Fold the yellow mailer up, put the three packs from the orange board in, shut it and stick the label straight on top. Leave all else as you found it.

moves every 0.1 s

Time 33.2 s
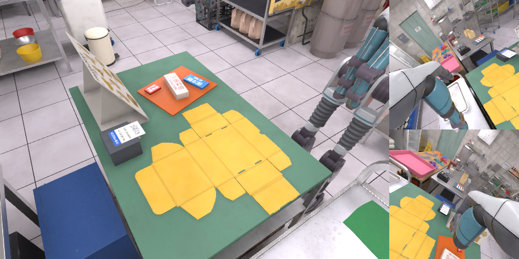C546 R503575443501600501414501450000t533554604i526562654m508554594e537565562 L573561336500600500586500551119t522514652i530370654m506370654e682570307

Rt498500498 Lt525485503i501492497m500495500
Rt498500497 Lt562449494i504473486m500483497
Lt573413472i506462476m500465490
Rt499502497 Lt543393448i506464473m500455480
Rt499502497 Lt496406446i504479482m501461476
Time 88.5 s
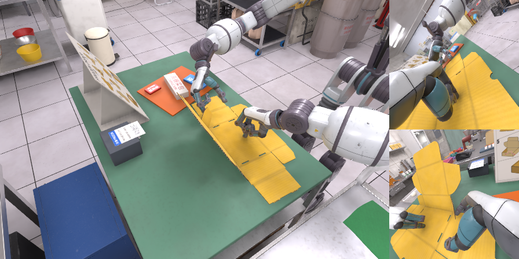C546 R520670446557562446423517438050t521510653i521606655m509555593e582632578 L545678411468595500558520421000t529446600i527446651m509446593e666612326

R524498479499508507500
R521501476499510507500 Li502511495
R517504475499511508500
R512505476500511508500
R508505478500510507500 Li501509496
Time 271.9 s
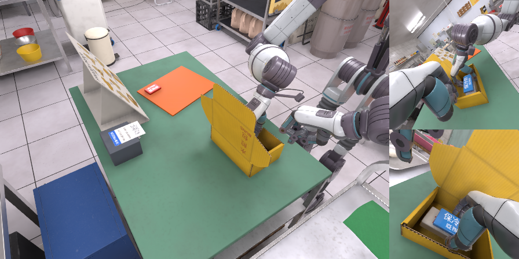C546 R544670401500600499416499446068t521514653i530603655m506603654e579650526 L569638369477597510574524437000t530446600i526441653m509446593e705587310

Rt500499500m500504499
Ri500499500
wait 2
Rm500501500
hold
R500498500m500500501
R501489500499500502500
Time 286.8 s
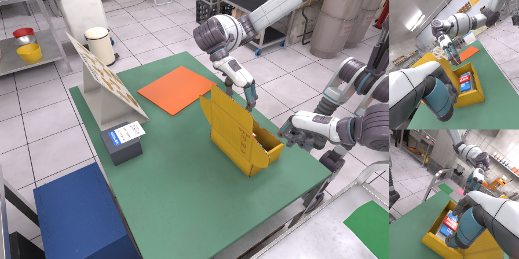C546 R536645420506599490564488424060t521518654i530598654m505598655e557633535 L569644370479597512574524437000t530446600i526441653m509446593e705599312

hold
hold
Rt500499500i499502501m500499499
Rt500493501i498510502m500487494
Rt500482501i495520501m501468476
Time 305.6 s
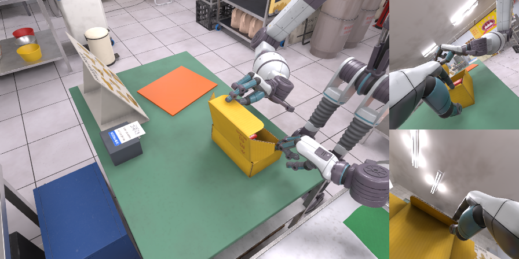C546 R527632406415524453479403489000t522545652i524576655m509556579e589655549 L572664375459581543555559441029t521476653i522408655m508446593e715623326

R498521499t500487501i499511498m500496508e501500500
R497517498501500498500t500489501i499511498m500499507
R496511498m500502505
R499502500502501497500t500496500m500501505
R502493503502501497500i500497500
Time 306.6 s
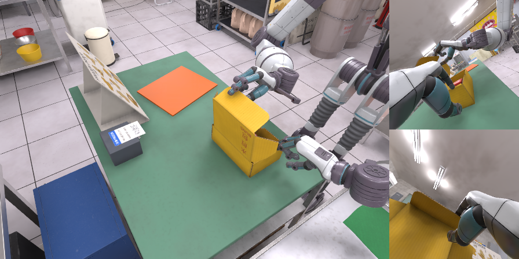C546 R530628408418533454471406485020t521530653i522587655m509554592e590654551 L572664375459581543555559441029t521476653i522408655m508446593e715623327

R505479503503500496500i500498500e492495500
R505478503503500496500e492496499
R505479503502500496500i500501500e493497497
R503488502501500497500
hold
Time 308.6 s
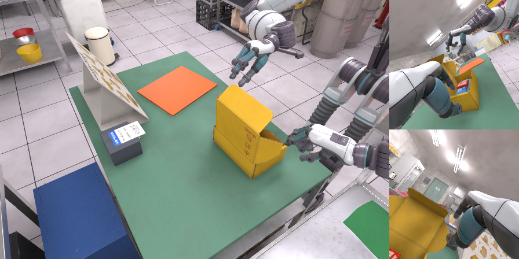C546 R535624428444571456445429455029t521524653i522592655m509554593e575629578 L578652371462588530572548450027t521476653i522410655m508446593e724603316

R498512526511488489500e483438543 L516485493497485494500
R496513524510486491500 L515486494497485494500e517473496
R494514522510484492500 L515486494497485494500e518487501
R494515520509483493500 L514487493497485493500e516494503
R493516518509482494500 L511487491498485493500
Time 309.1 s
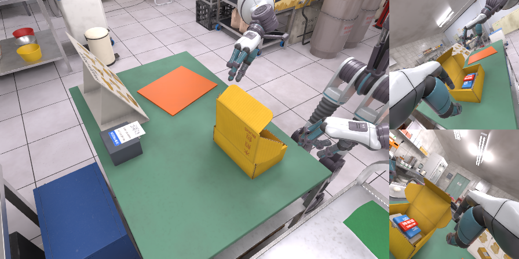C546 R534632441467585459450448431029t521524653i522592655m509554593e569598597 L586645367466593514588536469028t521476653i522408654m508446593e733590314

R492515518509481495500 L505485489500485494500
R492516518508482495500 L496490487504486495500
R493514517507484495500 L485493485507488496500
R492513514507486494500 L480495485509490497500
R489511510506488494500 L479495486509491498500
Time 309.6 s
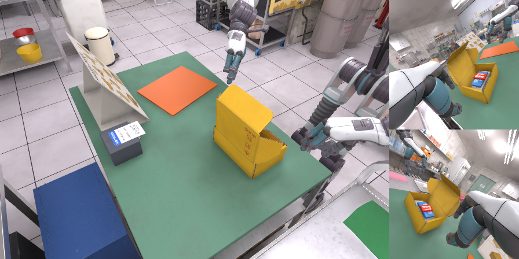C546 R532639451486593465469462412029t521524653i522592655m509554593e567577603 L583639360472595514595530493028t521476653i522408654m508446593e731593315

R486509507505490493500 L480495487509491498500
R481504497502498490500 L479495485510491498500
R474497486500506486500 L476494483511490498500
R470494480498511485500 L472494481512489498500
R468492478498513485500 L469495481511489498500
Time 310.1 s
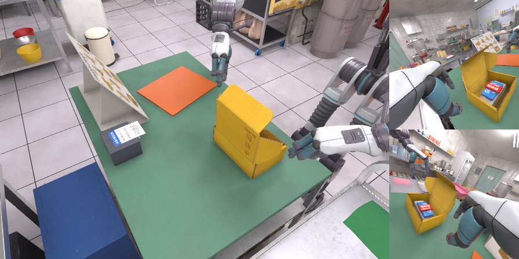C546 R521639448504594466462470412029t521524653i522592655m509554593e561578597 L570635353472592528596524516028t521476653i522408654m508446593e722601315

R469493478498514485500 L464497485508492498500
R469492478498514486500 L461499491
R467495473498511489500e482515472 L467501502500498500500
R466498465498507493500e479517464 L479501512e477512503
R482500464 L490501512
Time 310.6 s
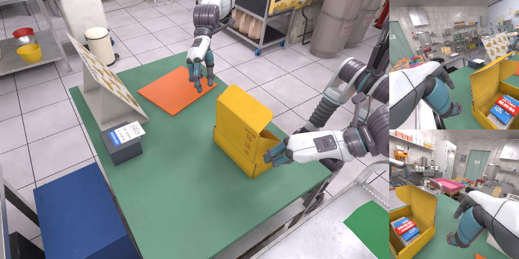C546 R505636434519590460440478423029t521524653i522592655m509554593e551586582 L554635351472590533595520525028t521476653i522408654m508446593e705610317

R501498470
R510500483500501501500
R507500493
L501500501
R499501501
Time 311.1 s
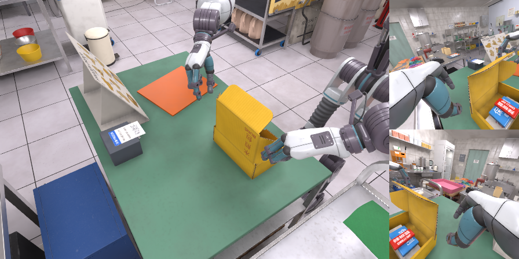C546 R505635426518590460439478424029t521524653i522592655m509554593e548590576 L553635353471590532594521525028t521476653i522408654m508446593e704610317

hold
hold
hold
R501499501
R501500501
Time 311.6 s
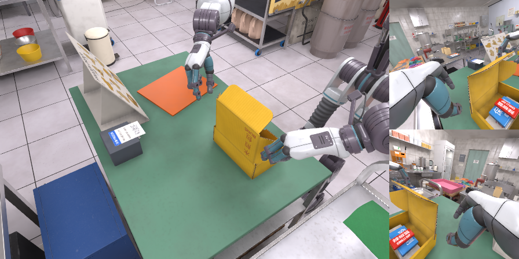C546 R505636426518590460439478424029t521524653i522592655m509554593e548590576 L553635353471590532595521525028t521476653i522408654m508446593e704610317

hold
hold
hold
R505500493 L497500507
R510500486 L493501514
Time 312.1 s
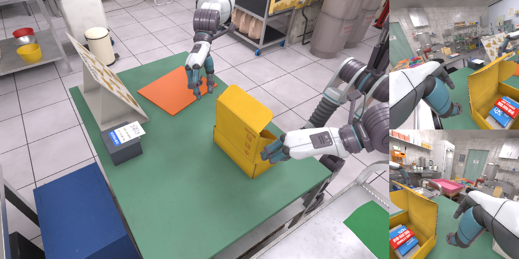C546 R506636425518590459439478424029t521524653i522592655m509554593e548590576 L553635353471590532594521525028t521476653i522408654m508446593e703611317

R514500481 L490501519
R514500480500499500500 L490501520500499501500
R515500481 L491501519
R515501482 L494502518
R515501486499500501500 L496500517500500501500
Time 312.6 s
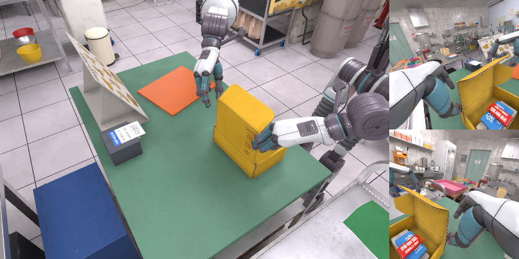C546 R513636415519590460440478423029t521524653i522592655m509554593e546595569 L548635363470590532594522526029t521476653i522408654m508446593e697617321

R516501490e500504495 L498501517500500502500
R516502495498500502500e502503501 L503503515499500503500t501500500
R516503499497500502500 L508505514499500504500
R518507505495499503500 L513508513499501505500
R517508510494499504500t502501500 L514508512498501506500
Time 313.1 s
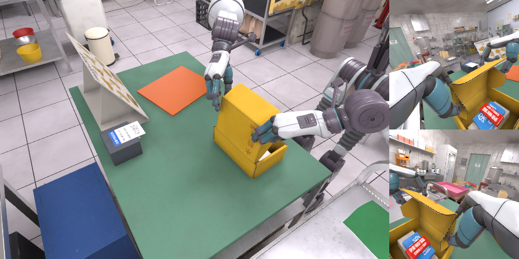C546 R521637413515588456441473424030t520523653i522592655m509554593e548598570 L551637371465589531593528525028t520476653i522408654m508446593e700621323

R516510511494499504500 L514509510498501507500t502500500
R514511510494499503500t502501501 L512510509499500506500
R508507506t503501501 L507506505500500504500
hold
Lt503500500
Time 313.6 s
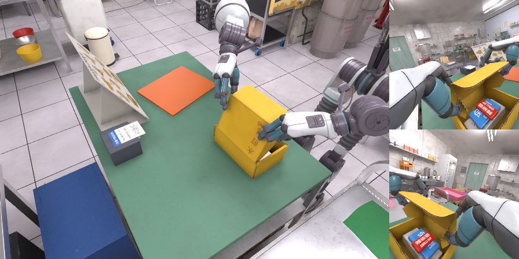C546 R527641416512586450444464426028t521525654i522592655m509554593e553601576 L555640374458586530590536523029t520476653i522408654m508446593e708624326

hold
Rt502499500
Rt501499500
R502503501498500501500 L503503502500500501500
R506508505496499502500 L508508504499500504500
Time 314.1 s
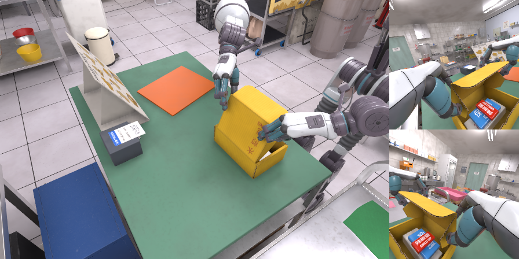C546 R527641416512585449444463426029t522524654i522592655m509554593e553601577 L555641374458586530590536523029t522477653i522408654m508446593e709624326

R509514508494499503500 L512514506498501506500
R510517509493499504500 L513516507498501508500
R509519508493498504500 L511518507499501508500t501500500
R508519506493498504500t500500499 L509519506499501508500
R505515504495499503500 L506515504499501506500t500500501
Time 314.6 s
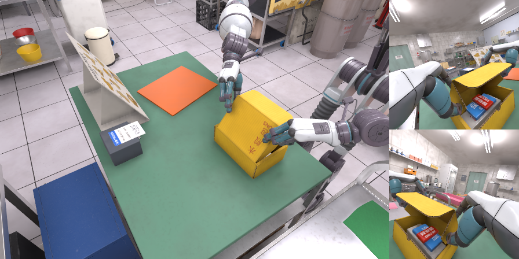C546 R531649420507580440449451429029t522524653i522592655m509554593e561607582 L561649377448580529585548521029t522476653i522408654m508446593e720629332

R503509502 L503509503
hold
hold
hold
L497501497498500498500t500499499
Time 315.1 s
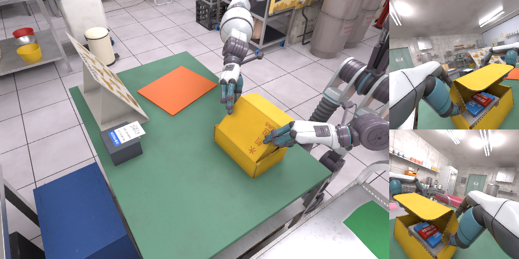C546 R532651420507579439450450430030t521523653i522592655m509554593e563609583 L561651377446579528584550520030t522477654i522407654m508446593e722630334

Rt500501501 L495500493496501495500e489487486
L494499490494501493500e484483482
R500501499t500502500i500497500 L493500491494501493500e483486485
Rt501505499i501493499m500500497 L493505498496500495500
Rt501506499m500499496 L494508504498500498500t500501500
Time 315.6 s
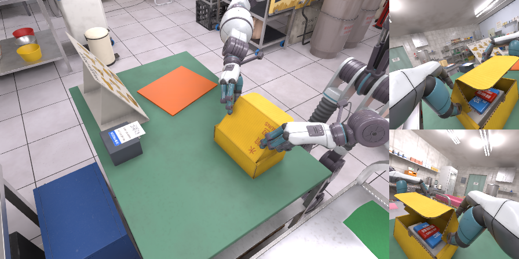C546 R532651420507579439450450430027t521525653i522591654m509554591e563609583 L558652374455586522589543515028t522476653i522408654m508446593e715626328

Rt501503500i501495500 L497511505
R499500501i500497500m500500496 L498511502
R493498507t501500500i500499500 L499512501
R486496514t501501500i500498500 L500513501
R481493519501499501500t500499500i500501500 L499513501t499499500i500503500
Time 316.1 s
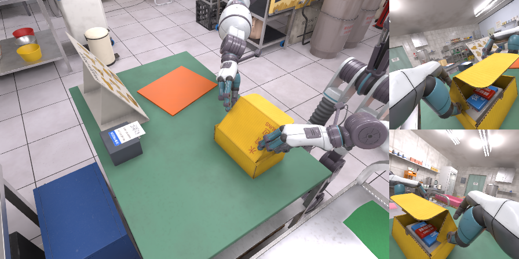C546 R529650424507579439450449430023t522527653i522588654m509554586e562605585 L558655375454586522589543514027t522473652i521405655m508446593e714628330

R480492521503498502500t500497500i500504500m500500503 L498513501t500497500i501507499m500500497
R486489516507496502500 Lm500500496
R495488510510495503500m500500506
R500486507512494504500e486462500 Lm500500497
R502485508514493505500e490471500
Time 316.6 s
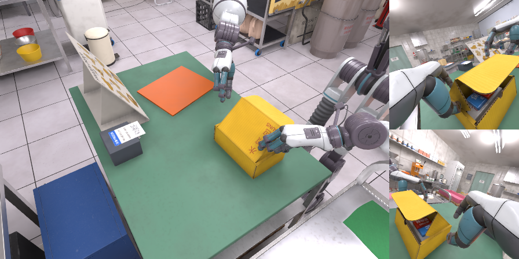C546 R525644432506587452459458419028t522524653i522592654m509554592e555585588 L559656375455587522589543514024t523471652i522406654m508446588e714627329

R504483509515492506500e492478499
R505482510516492506500e493481498
R504481509516491506500
R503481509516491506500
R505483508516491506500 Li500506500m500500498
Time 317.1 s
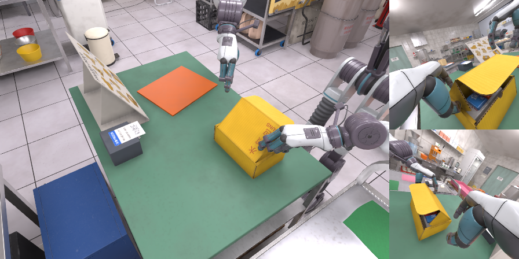C546 R528636439501598478475479405028t522524653i522592654m509554593e552575587 L559656375455587522589543514023t522470652i522407654m508446588e714628329

R510484504514490506500 Lt499501501
R514487499511487506500
R520491492508484505500 Lm500500499
R524495488505483505500 Lm500500498
R526496486503483505500 Lt500502501m500500497
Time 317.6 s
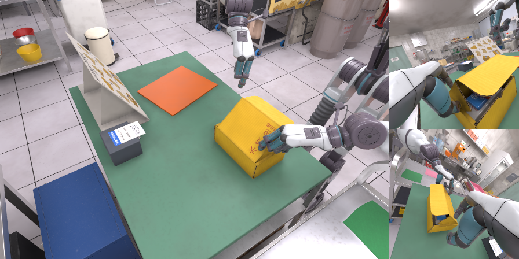C546 R539630437494600493502493400028t522524653i522592654m509554593e546573580 L558656375455587522589543514022t522469652i522407654m509446585e714628330

R526496486502482504500 Lt499504501i500504500m500500498
R527496486502482504500 Li500503500m500500501
R526498486502482504500 Lt499505501i500502500
R528501483502483505500e487502474 Lt499506501i500501500m500500503
R530506477501484505500e486505468 Lm500500503
